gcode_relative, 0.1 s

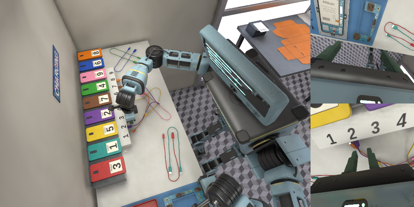R 563 -188 934, 0 1 -100, -1 -100 -1, 27. L 368 298 1093, 1 1 -100, -2 -100 -1, 110. Base. Camera 566 299 1857, -15 -51 -85, -96 29 0

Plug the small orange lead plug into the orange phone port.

T1 G91 G1 X-0.2 Y11.7 Z-3.0
